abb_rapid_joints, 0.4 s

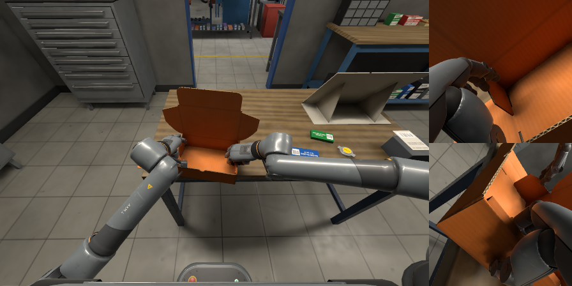R joints 52 70 -80 123 47 -28 -1, 508 -94 837, 31 -3 -95, 22 97 4, 10, tips 17 38 122, 25 63 124, 6 65 123, -14 65 120. L joints 3 26 -30 126 0 -76 33, 512 144 875, 14 1 -99, -98 13 -14, 96, tips 17 20 118, 30 -113 119, 6 -112 121, -19 -114 117. Torso joints 640. Base. Head 0 49. Camera 123 -1 1393, 66 0 -75, 0 -100 0
T_ROB_R: MoveAbsJ [51.6,69.5,-80.3,122.7,47.2,-28.0,-1.5], vmax, fine, tool0;
T_ROB_R: g_MoveTo 9.5;
T_ROB_R: Set_thumb [16.6,37.8,122.2];
T_ROB_R: Set_index [25.0,63.2,123.9];
T_ROB_R: Set_middle [5.6,64.6,123.2];
T_ROB_R: Set_ring [-14.2,65.4,120.4];
T_ROB_L: MoveAbsJ [3.0,26.2,-29.6,126.2,0.1,-76.1,32.7], vmax, fine, tool0;
T_ROB_L: g_MoveTo 96.0;
T_ROB_L: Set_thumb [16.9,20.4,117.8];
T_ROB_L: Set_index [29.9,-113.3,119.3];
T_ROB_L: Set_middle [5.6,-112.0,121.0];
T_ROB_L: Set_ring [-18.7,-113.7,116.8];
Set_torso [640.2];
Set_base [0.0,0.0,0.0];
Set_head [0.1,48.7];

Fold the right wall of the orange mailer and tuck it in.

T_ROB_R: MoveAbsJ [40.6,66.4,-75.0,123.4,20.8,-33.3,7.8], vmax, fine, tool0;
T_ROB_R: g_MoveTo 0.3;
T_ROB_R: Set_thumb [17.5,40.5,121.9];
T_ROB_R: Set_index [25.0,59.7,123.2];
T_ROB_R: Set_middle [5.6,62.0,121.9];
T_ROB_R: Set_ring [-14.2,64.2,120.0];
T_ROB_L: MoveAbsJ [4.6,25.7,-29.3,123.1,4.3,-79.3,32.0], vmax, fine, tool0;
T_ROB_L: Set_thumb [17.0,20.4,117.7];
T_ROB_L: Set_index [29.8,-113.5,119.2];
T_ROB_L: Set_middle [5.6,-93.1,126.4];
T_ROB_L: Set_ring [-19.0,-114.6,117.1];
Set_torso [639.0];
